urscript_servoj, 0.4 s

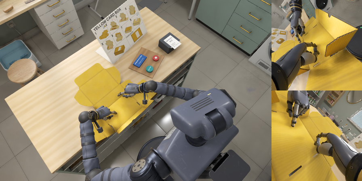R joints 19 22 -38 108 27 -55 5, 516 -29 875, 20 17 -97, 75 61 26, 0, tips 33 78 94, 29 110 121, 6 40 64, -10 37 58, -22 37 54. L joints 31 37 -35 94 78 -80 -58, 484 173 871, 0 1 -100, -3 100 1, 0, tips 33 -78 95, 29 -111 121, 6 -40 64, -10 -38 59, -22 -37 55. Torso joints 749. Base. Camera 78 260 2025, 34 -28 -90, -66 -75 -1
servoj([0.3254, 0.3886, -0.6633, 1.8771, 0.4651, -0.9600, 0.0830]) # right
rq_move(255) # right
set_thumb([0.033, 0.078, 0.094]) # right
set_index([0.029, 0.110, 0.121]) # right
set_middle([0.006, 0.040, 0.064]) # right
set_ring([-0.010, 0.037, 0.058]) # right
set_little([-0.022, 0.037, 0.054]) # right
servoj([0.5418, 0.6534, -0.6093, 1.6381, 1.3597, -1.3990, -1.0191]) # left
rq_move(255) # left
set_thumb([0.033, -0.078, 0.095]) # left
set_index([0.029, -0.111, 0.121]) # left
set_middle([0.006, -0.040, 0.064]) # left
set_ring([-0.010, -0.038, 0.059]) # left
set_little([-0.022, -0.037, 0.055]) # left
set_torso([0.749])
set_base([0.000, 0.000, 0.0000])

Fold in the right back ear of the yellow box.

servoj([0.4136, 0.6448, -0.6544, 1.8657, 1.0671, -0.8402, -0.3481]) # right
set_thumb([0.033, 0.079, 0.094]) # right
set_index([0.029, 0.110, 0.122]) # right
set_middle([0.005, 0.040, 0.064]) # right
servoj([0.5461, 0.6488, -0.6333, 1.6372, 1.3225, -1.4042, -1.0054]) # left
set_index([0.029, -0.105, 0.123]) # left
set_torso([0.747])
set_base([0.000, 0.000, -0.0001])
